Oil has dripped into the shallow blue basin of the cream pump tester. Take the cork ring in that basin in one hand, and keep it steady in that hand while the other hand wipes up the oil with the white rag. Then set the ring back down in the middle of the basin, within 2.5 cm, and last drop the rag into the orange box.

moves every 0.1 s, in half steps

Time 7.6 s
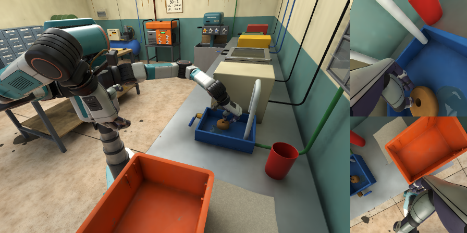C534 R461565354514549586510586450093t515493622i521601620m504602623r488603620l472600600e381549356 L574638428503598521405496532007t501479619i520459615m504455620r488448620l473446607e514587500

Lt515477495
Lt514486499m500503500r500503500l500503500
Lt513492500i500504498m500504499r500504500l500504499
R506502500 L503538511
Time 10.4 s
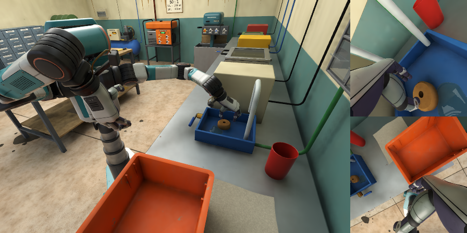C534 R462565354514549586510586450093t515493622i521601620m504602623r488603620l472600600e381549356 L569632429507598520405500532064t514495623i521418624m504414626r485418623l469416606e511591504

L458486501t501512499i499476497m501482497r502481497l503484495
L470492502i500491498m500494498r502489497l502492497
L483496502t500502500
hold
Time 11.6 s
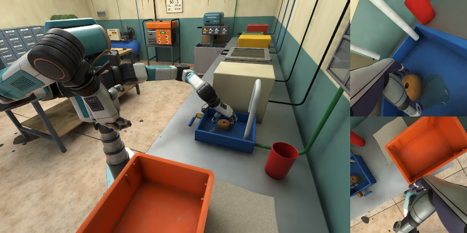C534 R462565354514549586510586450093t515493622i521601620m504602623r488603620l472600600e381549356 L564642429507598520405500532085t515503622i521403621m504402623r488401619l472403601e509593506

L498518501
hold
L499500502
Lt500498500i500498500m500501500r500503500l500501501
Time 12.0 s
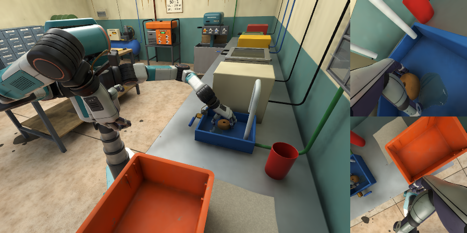C534 R462565354514549586510586450093t515493622i521601620m504602623r488603620l472600600e381549356 L564644429507598520405500532085t515503622i521403621m504402623r488401619l472403601e509594506

L501500502t500495500i500501500m500505500r500506500l500504502
Lr500506500
Lt500495500m500505500r500506500l500504502
Lt500496500m500505500r500506500l500504502
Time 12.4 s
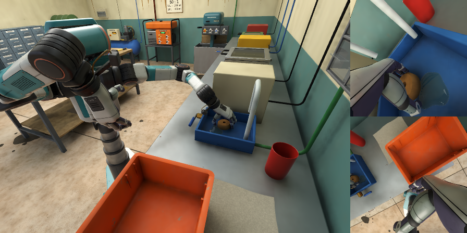C534 R462565354514549586510586450093t515493622i521601620m504602623r488603620l472600600e381549356 L564644430507598520405500532077t515497622i521404621m504408623r488409619l472408603e509594507

Lt500496500i500503501m500505500r500506500l500504502
Lt500497500i500507502m500505500r500506500l500504501
Lt500497500i500510502m500505500r500506500l500504501
Lt500497500i500511501m500505500r500506500
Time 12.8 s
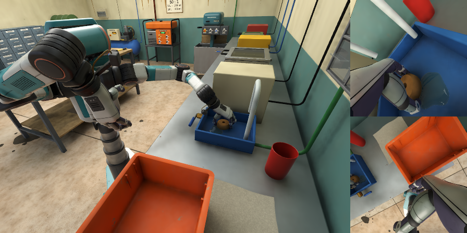C534 R462565354514549586510586450093t515493622i521601620m504602623r488603620l472600600e381549356 L564644430507598520405500532067t515494622i521412623m504413623r488416619l472413605e509594507

Lt500502500i500503500m500500499r500506500l500499500
Lt500497500m500501500r500501500l500499500
Lt500487500i500503501m500503500l501503501
Lt501479498i500510501m500506500
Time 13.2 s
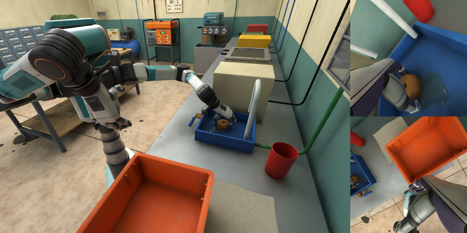C534 R462565354514549586510586450093t515493622i521601620m504602623r488603620l472600600e381549356 L564644430507598520405500532064t515493622i521413623m504413623r488418619l472414605e509594507

Lt501478497i499512500m500508499
Lt501477497i499515500m500510499l500502501
Lr500502500l500503501
Li500513500
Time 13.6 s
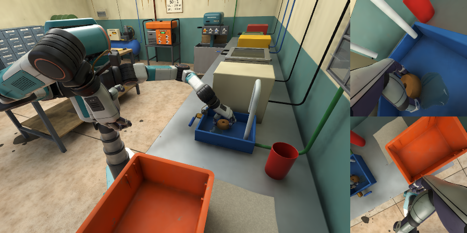C534 R462565354514549586510586450093t515493622i521601620m504602623r488603620l472600600e381549356 L564644430507598520405500532062t515492622i521415623m503414623r488419619l473418606e509594507

Lt501477496
hold
L499496498m501510499r500503500
R501502502506502500500 L495482497
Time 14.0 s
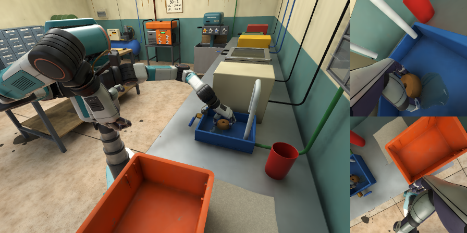C534 R462565354514548586510586450093t515493622i521601620m504602623r488603620l472600600e381549356 L564643429506598520405500532062t516492623i521415623m504414623r488420619l473419607e509594506

R509506506512504501500 L491462495
R514510510520506501500 L485440494
R521512516527508501500 L480424490
R523516515531508500500e516522502 L475418477
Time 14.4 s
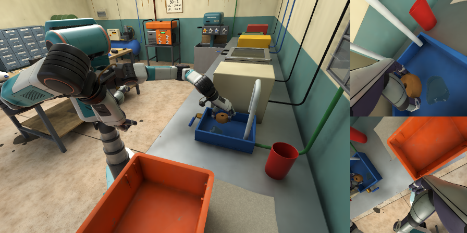C534 R466567357518533593507594465093t515493622i521601620m504602623r488603620l472600600e384553356 L560629428507598519405500532062t516492623i521415623m504414623r487420619l473419607e510593506

R524520513533510501500e513518499 L471414461
R524518513533512501500e509522498 L466414451
R525520515533510501500e510528501 L462416448499500502500
R525518515533510501500e511530499 L458416449493502504500
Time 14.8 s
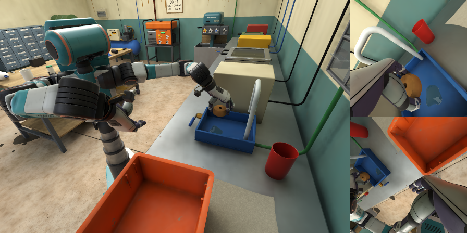C534 R472571360526509596505599490093t515493622i521601620m504602623r488603620l472600600e387558356 L552611417506598519405500532062t516492623i521415623m504414623r487420619l473419607e515584497

R524518517533510501500e505532495 L450420453487502509500
R523516521533510501500e503532495 L443426460482504514500
R526518519533510501500e503538497 L440432461476506518500t499477496
R526518517533510501500e503544497 L441442465472508519500
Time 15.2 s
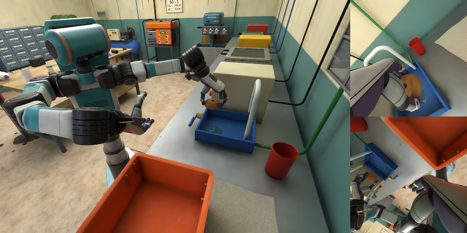C534 R478574364533484593504599515093t515493622i521601620m504602623r488603620l472600600e388566355 L539595407496600503407495536062t516492623i521415623m504414623r487420619l473419607e517576492

R524518519532510503500 L444450470471508521500
R524518519532512503500 L443454472471508521500
R524518519533512501500 L444456470470508521500
R524518519533510501500 L444454470470508521500
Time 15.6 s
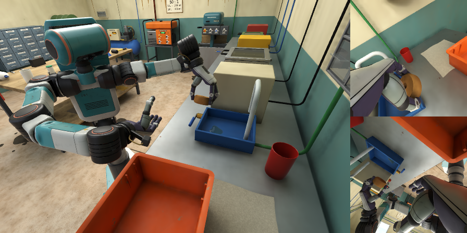C534 R484577368541462583505592539093t515493622i521601620m504602623r488603620l472600600e388576354 L526585399480596481411490544062t516492623i521415623m504414623r487420619l473419607e517575492

R524516519533510501500e497536497 L443454472471508521500
R522514518529510500500e495530497 L443456472471508521500
R519514513525508500500 L444456470470508521500
R514510510518506501500 L444458470470508519500
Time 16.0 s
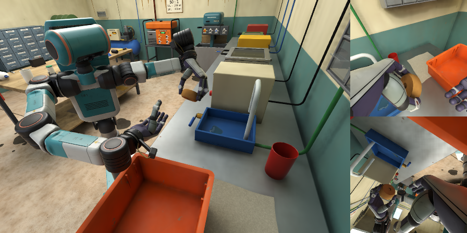C534 R489580371546446570508582557093t515493622i521601620m504602623r488603620l472600600e388584354 L513575392464585463416487552062t516492623i521415623m504414623r487420619l473419607e517575493

R510506509513504499500 L442462468472508519500
R503502505506502500500 L440474461474506518500
L438490454479506515500
L444508454485504510500
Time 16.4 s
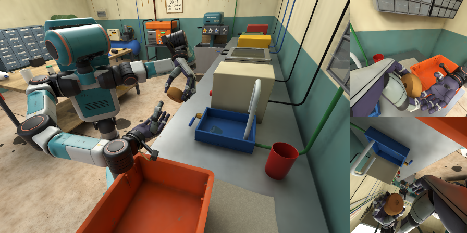C534 R490580371547443567509579561093t515493622i521601620m504602623r488603620l472600600e387587354 L499570383452573451420486558062t516492623i521415623m504414623r487420619l473419607e517574492

L452520456492502506500
L459526460
L466528464498500501500
L472526472
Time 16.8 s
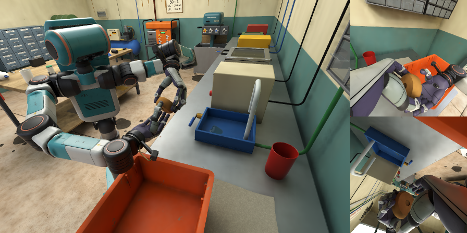C534 R490580371547443567509579560093t515493622i521601620m504602623r488603620l472600600e387587354 L491576374450570450420486559062t516492623i521415623m504414623r487420619l473419607e518569488

L479520480
L489510489
L497502497
hold
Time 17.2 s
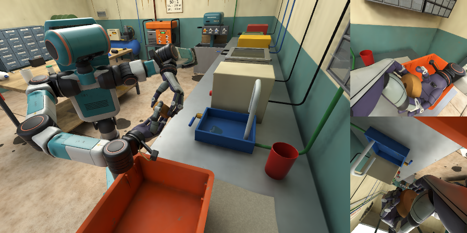C534 R490581371547443568509579560093t515493622i521601620m504602623r488603620l472600600e387587354 L489578372450570449420486559062t516492623i521415623m504414623r487420619l473419607e518567486

hold
hold
R499498502
L499498502
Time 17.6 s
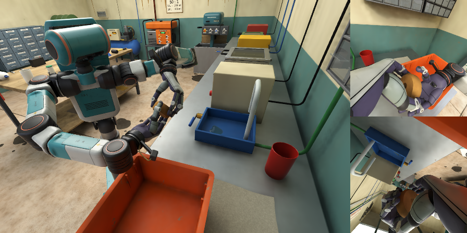C534 R489580371547443567509579560093t515493622i521601620m504602623r488603620l472600600e387587354 L489578372450570449421486559062t516492623i521415623m504414623r487420619l473419607e518567485

L501498504
hold
hold
hold
